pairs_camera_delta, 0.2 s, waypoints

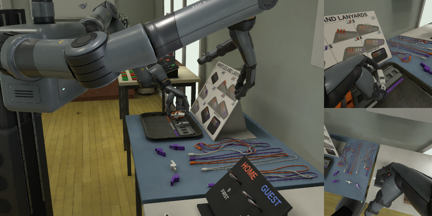R 147 -83 838, -56 61 56, 80 57 18, 96, tips 17 -13 122, 29 106 123, 6 107 125, -18 107 121. L 72 24 1530, -2 98 -18, -99 0 11, 39, tips 16 -9 124, 27 -85 125, 6 -44 71, -13 -41 63. Base. Camera 558, -1 -95 -30

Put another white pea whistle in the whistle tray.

R: position x=+0 y=+0 z=+0 thumb thumb_x=+0 thumb_y=+0 thumb_z=+0 index index_x=+0 index_y=+0 index_z=+0 middle middle_x=+0 middle_y=+0 middle_z=+0 ring ring_x=+0 ring_y=+0 ring_z=+0 | L: position x=+8 y=-5 z=+34 rotation rx=-4.1 ry=-13.3 rz=-4.1 grip=-2 thumb thumb_x=+1 thumb_y=-1 thumb_z=+0 index index_x=+0 index_y=+1 index_z=+0 middle middle_x=+0 middle_y=+0 middle_z=+0 ring ring_x=+0 ring_y=+0 ring_z=+0 | base forward=+0 left=+0 turn_left=+0.0
